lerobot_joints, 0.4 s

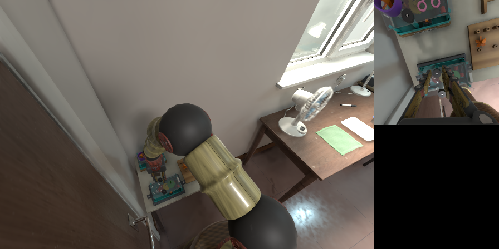R joints -31 17 39 96 0 28 -152, 467 262 93, 0 0 -100, 4 -100 0, 31. Torso joints 267. Camera 55 182 977, 66 -12 -74, -17 -99 0
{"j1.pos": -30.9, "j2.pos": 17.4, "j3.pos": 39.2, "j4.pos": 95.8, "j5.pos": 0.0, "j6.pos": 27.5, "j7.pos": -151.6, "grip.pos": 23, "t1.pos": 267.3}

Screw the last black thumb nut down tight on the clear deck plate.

{"j1.pos": -30.9, "j2.pos": 17.5, "j3.pos": 39.1, "j4.pos": 95.8, "j5.pos": 0.0, "j6.pos": 27.7, "j7.pos": -151.5, "grip.pos": 10, "t1.pos": 267.3}
